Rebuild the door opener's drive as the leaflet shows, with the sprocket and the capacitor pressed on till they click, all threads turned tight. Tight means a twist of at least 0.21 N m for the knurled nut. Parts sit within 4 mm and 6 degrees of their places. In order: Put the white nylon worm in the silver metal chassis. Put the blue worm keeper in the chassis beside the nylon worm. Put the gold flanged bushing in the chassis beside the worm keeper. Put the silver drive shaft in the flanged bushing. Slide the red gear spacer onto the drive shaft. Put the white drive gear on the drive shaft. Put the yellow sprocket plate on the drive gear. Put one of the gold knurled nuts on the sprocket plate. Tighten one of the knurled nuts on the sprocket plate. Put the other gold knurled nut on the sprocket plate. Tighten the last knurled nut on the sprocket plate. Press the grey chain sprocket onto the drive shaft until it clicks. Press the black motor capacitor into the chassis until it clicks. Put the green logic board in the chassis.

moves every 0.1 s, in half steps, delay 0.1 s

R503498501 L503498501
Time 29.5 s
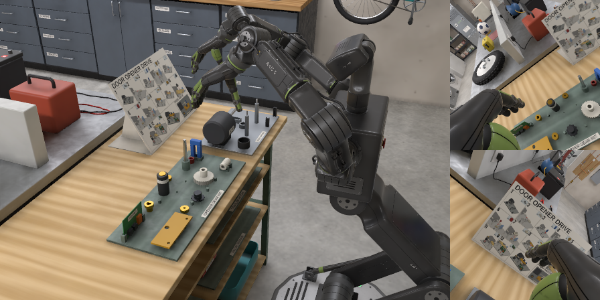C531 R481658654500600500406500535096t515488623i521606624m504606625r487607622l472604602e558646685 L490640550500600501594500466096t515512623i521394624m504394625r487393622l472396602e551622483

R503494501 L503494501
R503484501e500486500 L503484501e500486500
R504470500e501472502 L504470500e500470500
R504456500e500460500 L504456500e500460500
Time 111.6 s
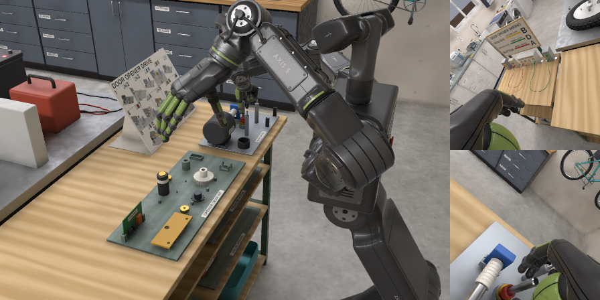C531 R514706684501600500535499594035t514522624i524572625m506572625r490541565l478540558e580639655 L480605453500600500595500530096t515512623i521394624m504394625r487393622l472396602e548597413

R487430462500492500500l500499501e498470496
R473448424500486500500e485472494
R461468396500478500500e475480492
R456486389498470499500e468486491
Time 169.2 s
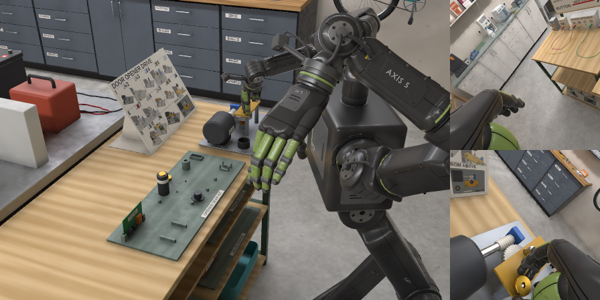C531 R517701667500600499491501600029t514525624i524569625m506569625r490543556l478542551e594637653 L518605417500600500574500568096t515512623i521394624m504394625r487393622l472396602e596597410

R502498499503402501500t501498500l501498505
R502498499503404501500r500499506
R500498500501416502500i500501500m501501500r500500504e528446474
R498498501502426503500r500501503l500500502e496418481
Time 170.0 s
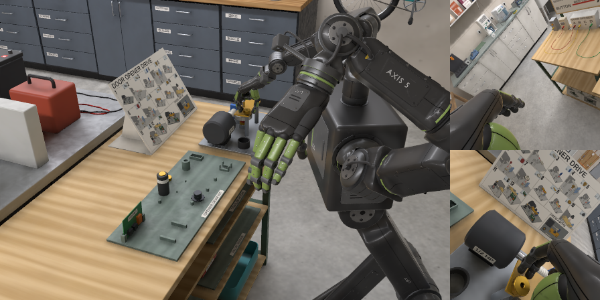C531 R518701667501600500405501532033t515523624i524571625m507571625r490541564l478539558e606619644 L517605417500600500574500568096t515512623i521394624m504394625r487393622l472396602e596597410

R500500500502442499500
R500500500502428499500r500499501
R497500499502416499500r500500501
R496500498503406501500
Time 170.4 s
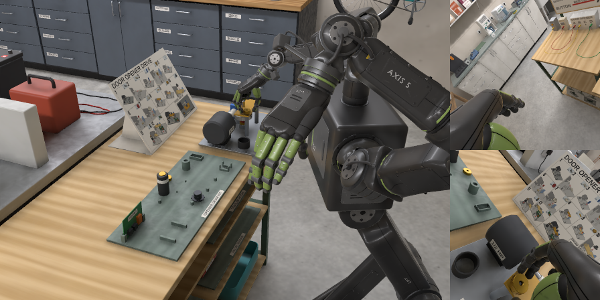C531 R518701667500600500402500481033t515523624i524571626m507571625r490540566l479539560e606637648 L518605417500600500574500568096t515512623i521394624m504394625r487393622l472396602e596597410

R496500498503398501500
R498500497502392499500
R498500497503394498500
R498500497504404499500
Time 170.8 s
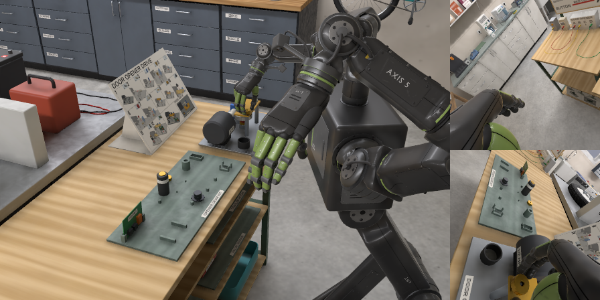C531 R518701667500600500434500425033t515523624i524571626m507571625r490540566l479539560e595643653 L518605417500600500574500568096t515512623i521394624m504394625r487393622l472396602e596597410

R501500497503420498500
R501500497503440498500
R499500498502460499500
R499500498502480499500
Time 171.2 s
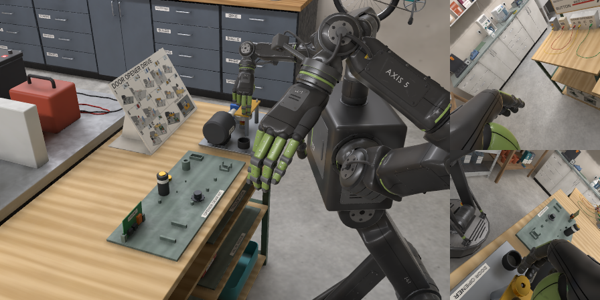C531 R518701667500600500488500401033t515523624i524571626m507571625r490540566l479539560e580644657 L517605417500600500574500568096t515512623i521394624m504394625r487393622l472396602e596597410

hold
hold
hold
Ri500498500m500499500
R502498499t500511500i500488500m500488500
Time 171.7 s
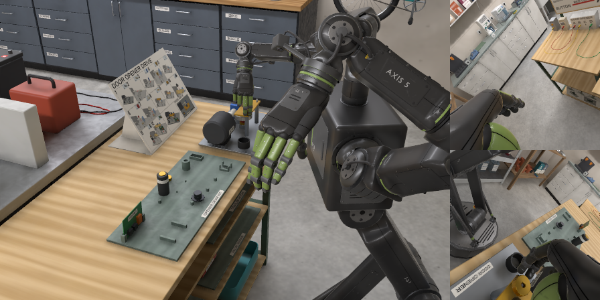C531 R518701667500600500496500400033t515523624i524571626m507571625r490540566l479539560e578644657 L518605417500600500574500568096t515512623i521394624m504394625r487393622l472396602e596597410

hold
R500498500500502500500t500509500i500493499m500498500
R500498500500504500500t500503499i499496498m499497498
R500498500499516498500t501510496i498493497m499493496r500500498l500500498
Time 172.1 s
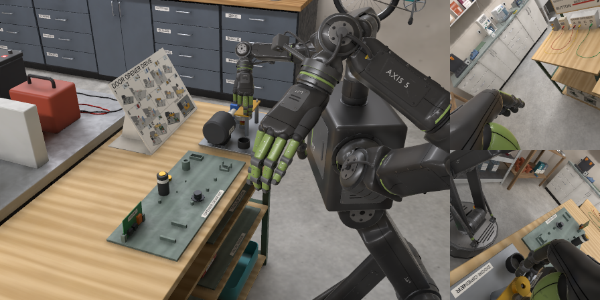C531 R518701667500600500496500400022t515528625i525563626m507565627r490540566l479539560e578644657 L518605417500600500573500568096t515512623i521394624m504394625r487393622l472396602e596597410

R500498500499530498500t502516495i498489497m499489496r500500497l500500497
R500498500498552501500t502514496i498491498m500491497r500500497
R500496500498572501500t502515496i498490497m500490497r500500497l501500497
R499496503498590501500t502517495i498489496m500490496r500500497
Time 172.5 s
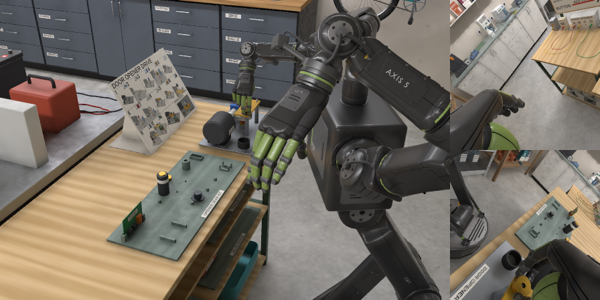C531 R518701667500600500467500405020t515529624i524563626m506565626r490540563l479539557e587643656 L517605417500600500574500568096t515512623i521394624m504394625r487393622l472396602e596597410

R499496503498602501500t502518494i498488496m499489495r500500497l501501498e589492471
R499496503498608501500r500500497l500500498
R499496503498608501500l500500498
R498494504498598501500m500489496r500501497l500500498
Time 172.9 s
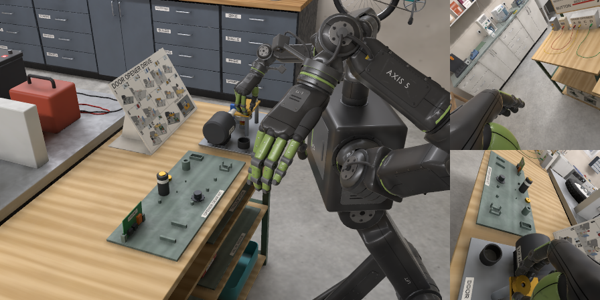C531 R518701667501600500412501452019t515530624i525564626m506565625r490540559l479540554e604638649 L518605417500600500573500568096t515512623i521394624m504394625r487393622l472396602e596597410

R498494504498590501500
R498494504499578503500
R498494504499560503500i497487496r500501499l500501499e491424484
R498494504501548502500e479428487
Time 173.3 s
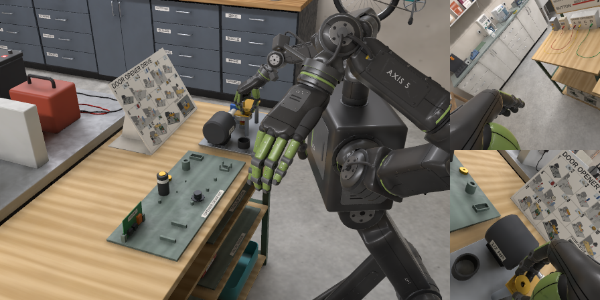C531 R518701667501600499400501506019t516530624i525564626m506564625r490541557l479540552e607627645 L518605417500600500573500568096t515512623i521394624m504394625r487393622l472396602e596597410

R498496501500544500500e472432490
R498496501498544501500m500491496r499501499l500501499e478454493
R499496498497546499500
R499496498499554498500
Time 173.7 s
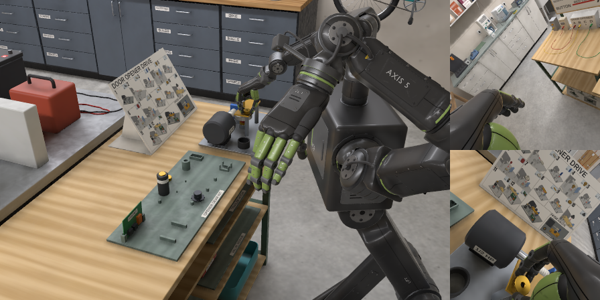C531 R518701667500600499408501540019t516529624i525563626m506564625r490542556l478541551e603614643 L517605417500600500573500568096t515512623i521394624m504394625r487393622l472396602e596597410

R499498498500560500500e511542512
R500496500498564501500t502515496i498490497m499492497r500501500
R499498498497580499500t502517495i498489497m499491497
R497498499499596498500t501512497i498491497m500493498
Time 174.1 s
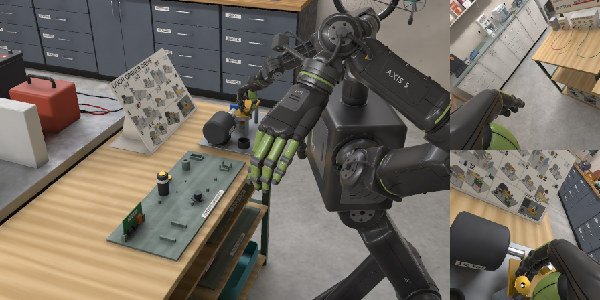C531 R518701667500600499433500574020t515529624i525563626m507564625r490542556l478542551e604620645 L518605417500600500574500568096t515512623i521394624m504394625r487393622l472396602e596597410

R499498498499594498500t501513496
R499498498499582498500t502516496i497490497m500492497
R501498497498564497500t503518494i497490496m499491496
R501498497499544498500t503519494i498489496
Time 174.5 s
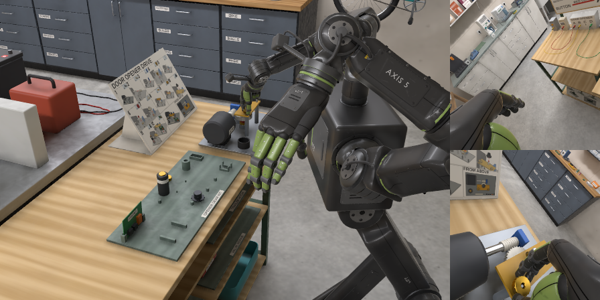C531 R517701667499600500492500600020t514529624i524562626m507564626r490543556l478542551e592627652 L517605417500600500574500568096t515512623i521394624m504394625r487393622l472396602e596597410

R501498497499522498500t503516495i498490497m500492497
Rt502513497i499492498m500494498
hold
Rt502513496
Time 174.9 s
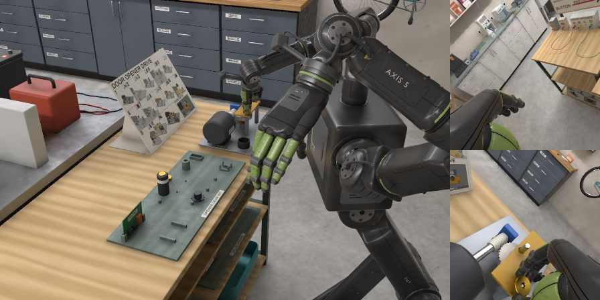C531 R517701667500600500513500599020t514529624i524563626m506564625r490543556l478542551e586630654 L517605417500600500574500568096t515512623i521394624m504394625r487393622l472396602e596597410

Rt502511497i498493498m500495498
Rt500504499i499498499m500498499
R501498497500496500500t500499500i500501500m500501500
R501498497500484500500t500497500i500503500m500503500
R499498498500470500500t500495500i500505500m500505500
R499498498501448502500t500494500i499508499m500506500r500498503l501498504e544484482
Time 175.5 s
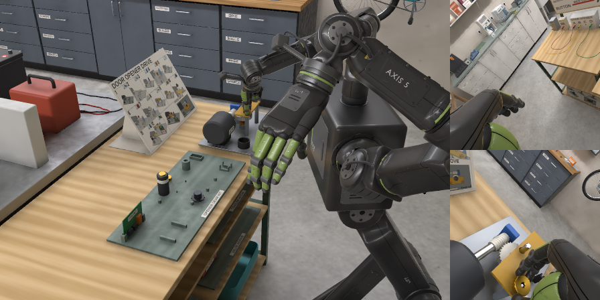C531 R517701667500600500505500600025t515526624i525566626m506567625r490543556l478542551e589628653 L518605417500600500574500568096t515512623i521394624m504394625r487393622l472396602e596597410

R500498500503428501500t500497500i499505499m500503500r500497504l500499503
R500496500503410501500r500500505l501498505
R502496499501402502500r500500504l500500503
R500496500502412503500i500499500r500500502l500500503
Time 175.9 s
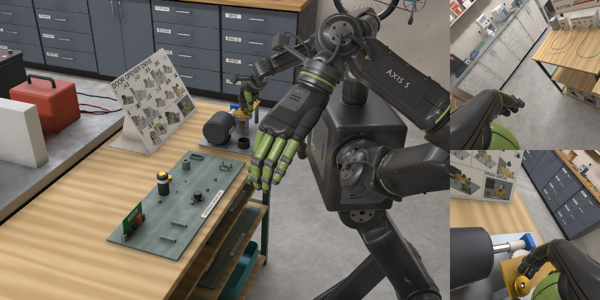C531 R518701667501600500451501587034t515522624i524572625m506571626r490541561l478540555e601622647 L518605417500600500574500568096t515512623i521394624m504394625r487393622l472396602e596597410

R500496500502426503500r500500502l500500502
R498498501501436502500r500500502e496456483
R497498502501444502500r500500502l501500502
R496496505502456503500r500500502
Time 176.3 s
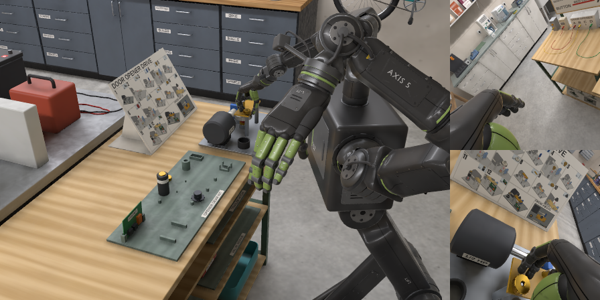C531 R518701667501600499416501554034t515522624i524571625m506571625r490541563l478540558e603615643 L518605417500600500574500568096t515512623i521394624m504394625r487393622l472396602e596597410

R499496506504464502500
R499498503503464501500r500499501l500499501
R499498498502464499500r500499501
R499498498502462499500
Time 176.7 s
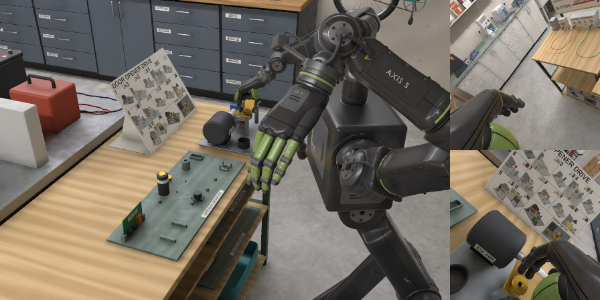C531 R518701668500600500403500526034t515522624i524571625m506571625r490541565l479539560e604616643 L518605417500600500574500568096t515512623i521394624m504394625r487393622l472396602e596597410

R500500500502448499500
R499500498502430499500
R496500498502416499500
R496500498502404499500
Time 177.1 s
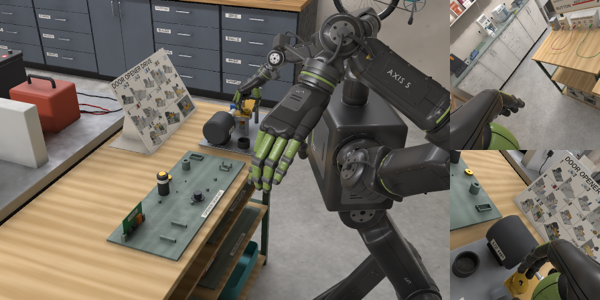C531 R518701667500600500401500488034t515522624i524571625m506571625r490540566l478539560e608632646 L518605417500600500574500568096t515512623i521394624m504394625r487393622l472396602e596597410

R497500499503396501500
R499500498504392499500
R498500497503396498500
R498500497503406498500
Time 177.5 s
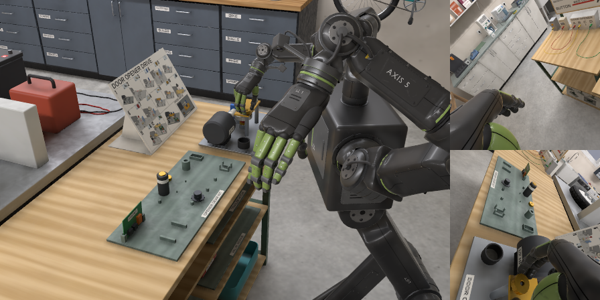C531 R518701667500600500435500424034t515522624i524571625m506571625r490540566l478539560e595642653 L518605417500600500574500568096t515512623i521394624m504394625r487393622l472396602e596597410

R501500497502420499500
R501502497503442498500
R501500497503464498500
R501498497502482499500
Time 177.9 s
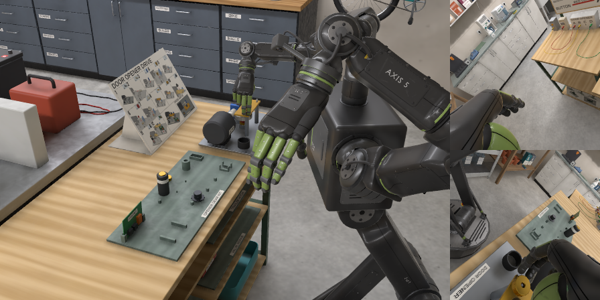C531 R518701667500600500488500401034t515522624i524571625m506571625r490540566l478539560e580643657 L517605417500600500574500568096t515512623i521394624m504394625r487393622l472396602e596597410

R500498500
hold
hold
Rt500508500i500493500m500491500
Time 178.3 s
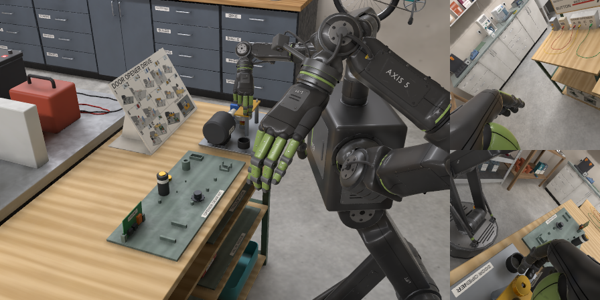C531 R518701668500600500497500400034t515522624i524571625m506571625r490540566l478539560e578643657 L518605417500600500574500568096t515512623i521394624m504394625r487393622l472396602e596597410

R498500497502502499500t500512500i500489500m500488500
Rt501503500i500497500m500498499
R500498500500504500500t501503499m500500498r500500499l501501499
R500500500500516500500t501511496i499498498m500496497r500500497l501500497
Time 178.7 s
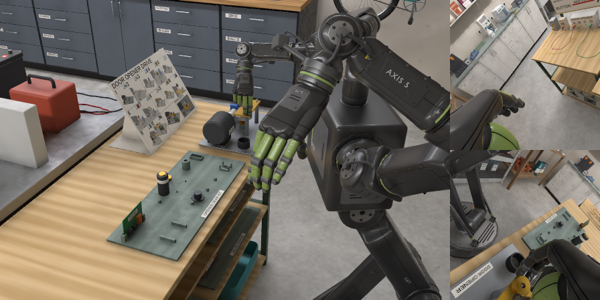C531 R518701667500600501496501400022t515528625i524565626m506565626r490540566l478539560e578643657 L518605417500600500574500568096t515512623i521394624m504394625r487393622l472396602e596597410

R500498500499530498500l501500497
R500498500497552499500t501509497r500500497l501500497
R499496498498572501500t502510498i499494499m500492498r500500497l501500497
R499496498500588500500t501511498i499493499r500500497
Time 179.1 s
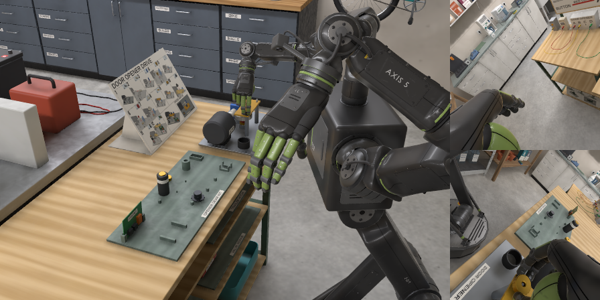C531 R518701668501600500473500404021t515531623i524566625m506567625r490540563l479539557e583643656 L517605417500600500574500568096t515512623i521394624m504394625r487393622l472396602e596597410

R500496500498602501500t501513496i499492498m499491497r500500497l500500498
R498496501498606501500t501515495i499491497m499490496r500501497l500500498e586480466
R498496501498606501500t501516494l500501498
R498496501499596503500t501516495r500501498l500501498
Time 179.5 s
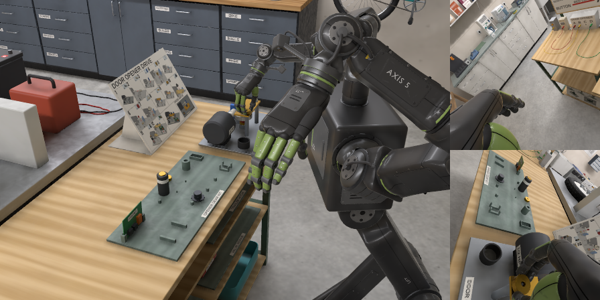C531 R518702667502600500417501444020t515531624i524566625m506566625r490540559l479539554e600639651 L518605417500600500573500568096t515512623i521394624m504394625r487393622l472396602e596597410

R498496504499588503500
R497494502499576503500
R497494502501556502500m500491497r499501499l500501499
R495496503501542502500e478432489
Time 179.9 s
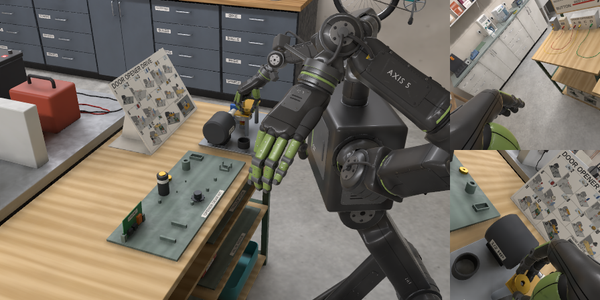C531 R518702667501600499400501506020t516531624i525565625m506565625r490541557l479540552e607625645 L518605417500600500573500568096t515512623i521394624m504394625r487393622l472396602e596597410

R495496503498536501500
R497496502498534501500i498491498r500502499l500501499e462434490
R497496499500534500500e468452493
R496498498499540498500
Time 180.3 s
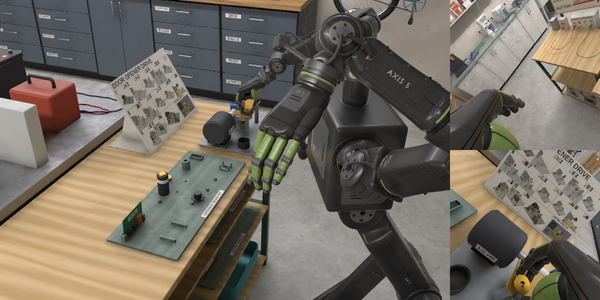C531 R518702667500600499406501534020t516530624i524565625m506564625r490542556l478541551e600611643 L518605417500600500574500568096t515512623i521394624m504394625r487393622l472396602e596597410

R496498498497550499500t500514496i498493498m500493498
R497498499498560501500t501511497i498495499m500495499
R497498499500566500500t502513496i499494498m500494498
R497498499499582498500t502515495i499493498m500493497
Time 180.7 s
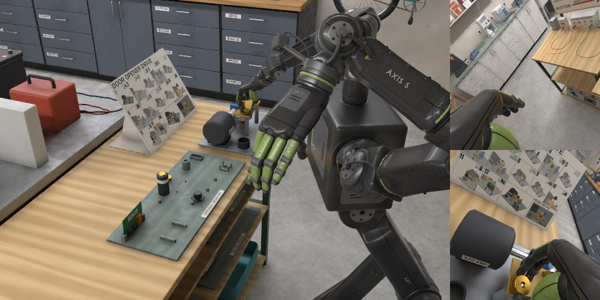C531 R518701667500600499424501565020t514530624i524565625m506565625r490543556l478542550e602615644 L518605417500600500574500568096t515512623i521394624m504394625r487393622l472396602e596597410

R494500499496596498500t502517494i499492497m499492496
R494500499499594498500m499492497
R497500499499584498500
R499500498499564498500t503518494
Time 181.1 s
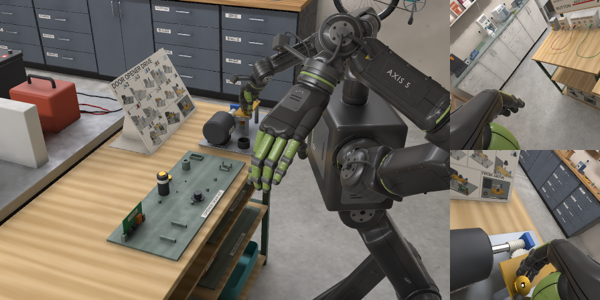C531 R517701667499600500478500598020t513529624i524564624m506564625r490543556l478542550e594623651 L518605417500600500574500568096t515512623i521394624m504394625r487393622l472396602e596597410

R499498498499542498500
R499498498499522498500
hold
Rt503512497i499496499m501495499
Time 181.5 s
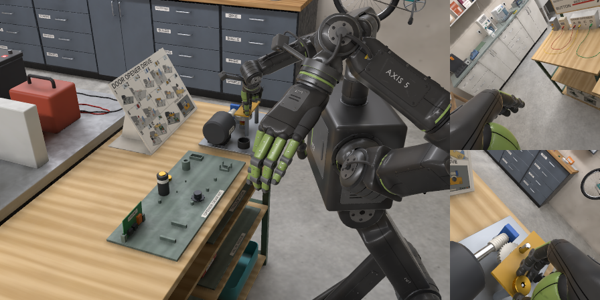C531 R517701667499600501512500599020t513530623i524564624m506565625r490543556l478542550e586628654 L517605417500600500574500568096t515512623i521394624m504394625r487393622l472396602e596597410

hold
Rt502509498i499496499m500496499
Rt500503499i500498499m499498499
R499500498500496500500t500499500i500501500m499501500
R499500498500484500500t500497500i500503500m500503500
R499498498500470500500t500496500i500504500m500504500
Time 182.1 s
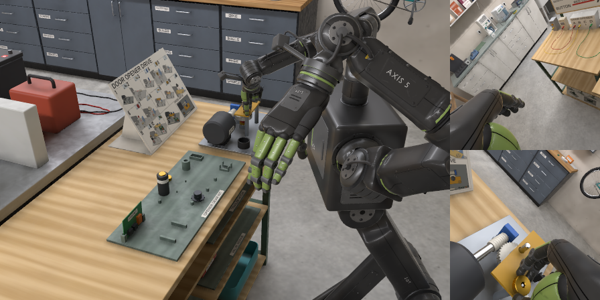C531 R517701667499600500512500599022t514528624i524565625m506566625r490543556l478542550e586628654 L518605417500600500574500568096t515512623i521394624m504394625r487393622l472396602e596597410

R499498498500450500500
R500498500500428500500i500501500m500502500r500499501l500499501e557474473
R500496500501410502500t501498500i500501500r500499502l501497503
R502496499502402503500r500498506l500499504
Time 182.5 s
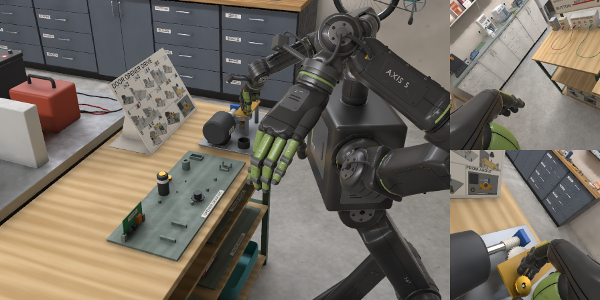C531 R517701667500600499476501597030t514525624i524569625m506570625r490543556l478542551e594623651 L517605417500600500574500568096t515512623i521394624m504394625r487393622l472396602e596597410

R502496499504410502500i499502501m501501500r500499504l500499503
R500498500501426502500r500497504l501499505
R498498501501434502500r500498504l501499504
R497498502501446502500l501500504
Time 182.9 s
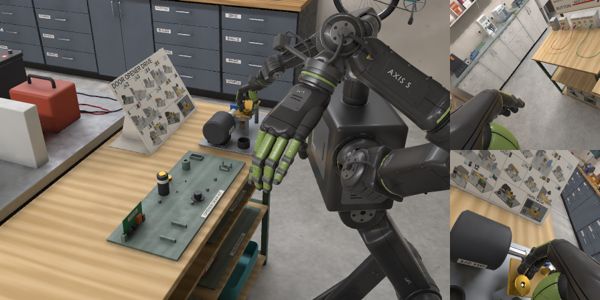C531 R518701667501600499422501563033t514523624i524571626m506571625r490540561l478539556e601614644 L518605417500600500573500568096t515512623i521394624m504394625r487393622l472396602e596597410

R498496504504462502500e472460490
R496496505504472502500r500501501
R499498503501472502500r500501501
R500498500500470500500r500501501
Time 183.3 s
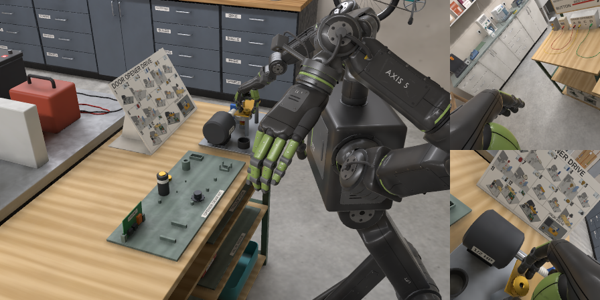C531 R518701668500600500406500533033t514523624i523571626m507571625r490540565l479539559e600610643 L517605417500600500574500568096t515512623i521394624m504394625r487393622l472396602e596597410

R501500497500470500500
R499500498502470499500
R497500499502460499500
R497500499503440498500
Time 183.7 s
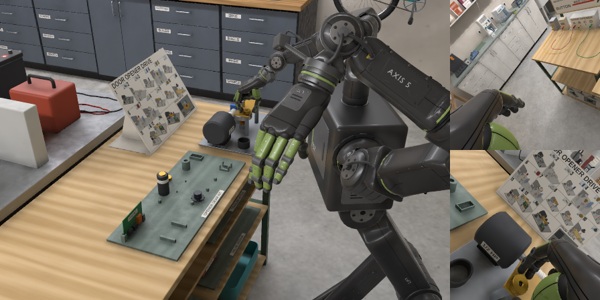C531 R518701667500600499401500514033t514523624i523571626m507571625r490540566l479539560e606621644 L518605417500600500574500568096t515512623i521394624m504394625r487393622l472396602e596597410

R499498498502422499500
R499498498502408499500
R499500498503398501500
R497500499504392499500
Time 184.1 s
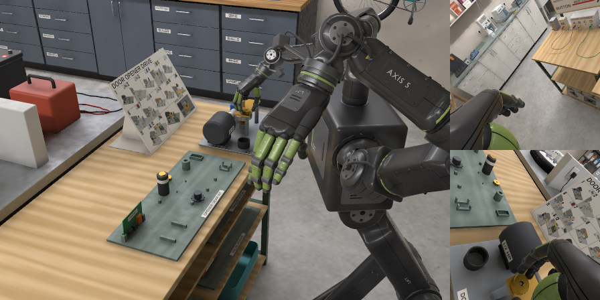C531 R518701667500600499408500461033t514523624i523571626m507571625r490540566l479539560e604637649 L518605417500600500574500568096t515512623i521394624m504394625r487393622l472396602e596597410

R498500497503394498500
R498500497503404498500
R498502497503416498500
R501502497503434498500
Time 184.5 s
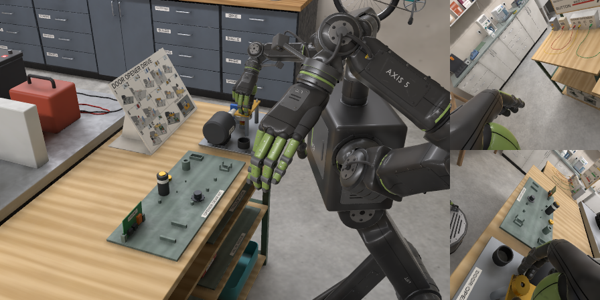C531 R518701667500600500461500408033t514523624i523571626m507571625r490540566l479539560e587643656 L518605417500600500574500568096t515512623i521394624m504394625r487393622l472396602e596597410

R502500499502456499500
R502498499501478497500
R499498498501492497500
hold
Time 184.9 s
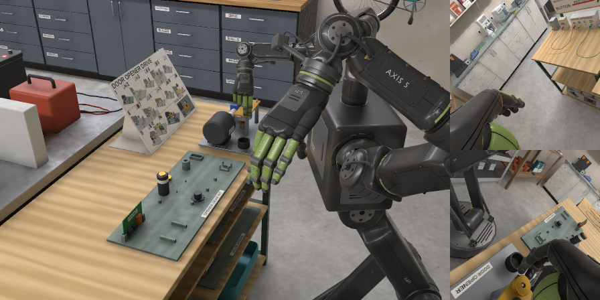C531 R518701667500600500495500400033t514523624i523571626m507571625r490540566l479539560e578643657 L517605417500600500574500568096t515512623i521394624m504394625r487393622l472396602e596597410

hold
Rt501503501i500494500m500495500
R499500498501502502500t501510501i500488500m500489500
Rt500511501i500494500m500492500
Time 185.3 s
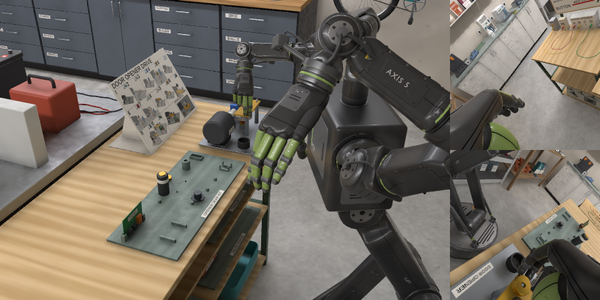C531 R518701667501600500496500400028t515525624i523567626m507568626r490540566l479539560e578643657 L518605417500600500574500568096t515512623i521394624m504394625r487393622l472396602e596597410

R502498499503504501500t500505499i500499499m500500499
R500500500502514499500t500505498i499495498m499496498
R500500500499530498500t501512496i499490498m499492497r500500498l500500498
R500498500498552501500t503519494i498487497m499488496r500500497
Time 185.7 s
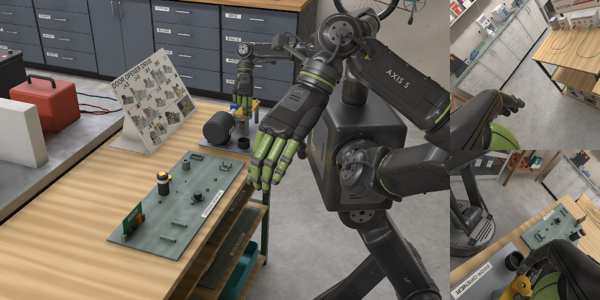C531 R518702667501600501488501401021t514529625i524565626m506566626r490540566l479539560e579643657 L518605417500600500574500568096t515512623i521394624m504394625r487393622l472396602e596597410

R500496500498572501500t503520493i498487496r500500497l501500497
R499496503498590501500m500489496r500500497
R499496503498602501500r500500497l501501498
R499496503498606501500r500500497l500500498
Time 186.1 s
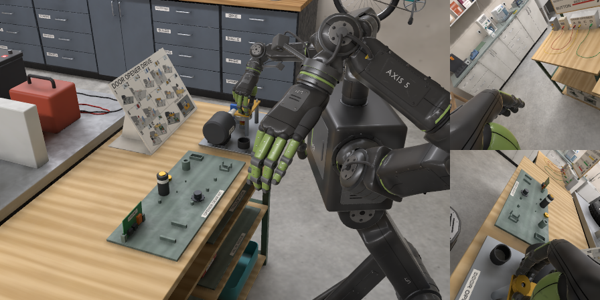C531 R518702667501600500437501423019t515530624i524564626m506565626r490540562l479539556e591641654 L518605417500600500574500568096t515512623i521394624m504394625r487393622l472396602e596597410

R499496503498606501500t502518494r500500497l500500498
R499496503498598501500
R498496504498588501500r500501497l500501498
R498494504501574502500
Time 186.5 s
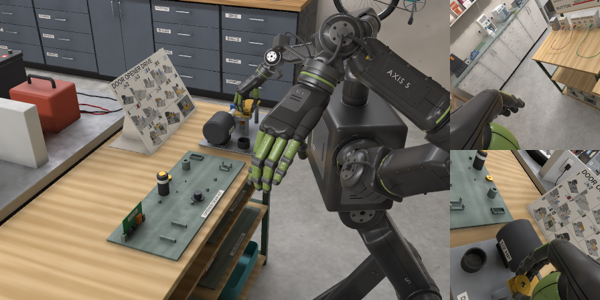C531 R518702667501600499400501492019t516530624i524564626m506564626r490540558l479540553e606629646 L518605417500600500573500568096t515512623i521394624m504394625r487393622l472396602e596597410

R498494504501552502500
R497494502501534502500t501519494r499501499l500501498
R498494504501530502500e476446490
R498494504501530502500
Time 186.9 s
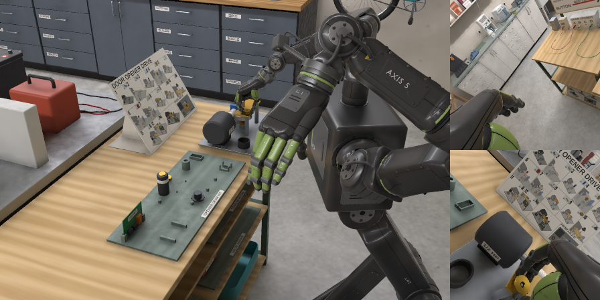C531 R518702667501600500402501521020t516529624i524564626m506564625r490541557l478541551e604617644 L518605417500600500574500568096t515512623i521394624m504394625r487393622l472396602e596597410

R499494503500528500500r500502499
R497496499498526501500e459448489
R498496497497528499500
R499498498497542499500
